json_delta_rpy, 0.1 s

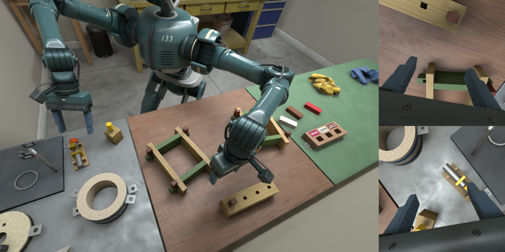R 571 -16 153, 37 18 -91, 42 -91 -1, 76. L 482 463 133, 0 0 -100, 82 -57 0, 76. Base. Camera 747 428 634, -59 -21 -78, -43 90 8

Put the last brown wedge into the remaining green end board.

{"left": {"position": {"x": 5.0, "y": 6.5, "z": 0.5}, "rotation": {"roll": 0.0, "pitch": -0.1, "yaw": 8.9}}}
